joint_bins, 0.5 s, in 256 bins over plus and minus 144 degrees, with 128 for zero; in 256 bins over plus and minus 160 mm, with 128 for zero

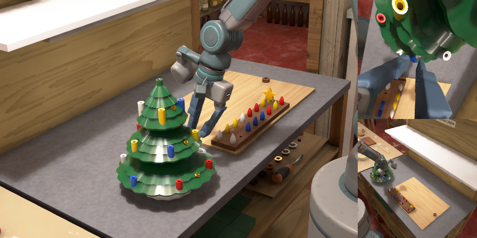R joints -22 10 130 21 26 76, 432 200 102, 19 24 -95, 92 29 25, 20. Torso joints 163. Camera -447 891 690, 72 -53 -45, -61 -79 -6

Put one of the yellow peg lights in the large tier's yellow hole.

133 125 126 125 135 122 55 128
